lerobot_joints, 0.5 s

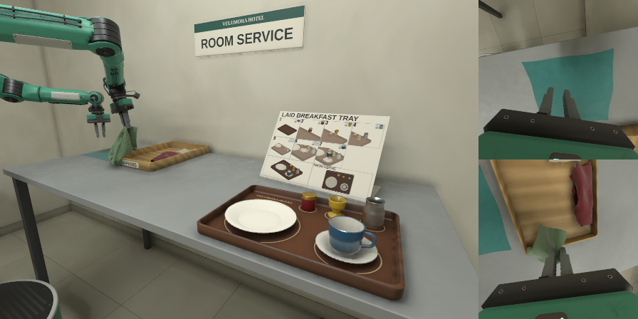R joints 89 32 -110 88 -98 82 -123, 635 -217 186, 0 -25 -97, 3 -97 25, 8. L joints 62 19 -72 64 -117 86 113, 701 124 106, -1 -1 -100, 94 -34 -1, 21. Torso joints 789. Base. Camera -118 -1288 335, 83 49 -25, 51 -86 0
{"right_j1.pos": 89.3, "right_j2.pos": 31.7, "right_j3.pos": -109.7, "right_j4.pos": 88.1, "right_j5.pos": -98.2, "right_j6.pos": 81.8, "right_j7.pos": -123.0, "right_grip.pos": 8, "left_j1.pos": 61.9, "left_j2.pos": 18.7, "left_j3.pos": -71.6, "left_j4.pos": 64.4, "left_j5.pos": -117.2, "left_j6.pos": 85.9, "left_j7.pos": 112.5, "left_grip.pos": 19, "t1.pos": 789.0, "forward.pos": 0.0, "left.pos": 0.0, "turn_left.pos": 0.0}

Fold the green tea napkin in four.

{"right_j1.pos": 88.7, "right_j2.pos": 32.0, "right_j3.pos": -110.6, "right_j4.pos": 80.6, "right_j5.pos": -99.1, "right_j6.pos": 81.7, "right_j7.pos": -128.6, "right_grip.pos": 5, "left_j1.pos": 61.9, "left_j2.pos": 18.7, "left_j3.pos": -71.6, "left_j4.pos": 64.4, "left_j5.pos": -117.2, "left_j6.pos": 85.9, "left_j7.pos": 112.6, "left_grip.pos": 19, "t1.pos": 789.0, "forward.pos": 0.0, "left.pos": 0.1, "turn_left.pos": 0.0}
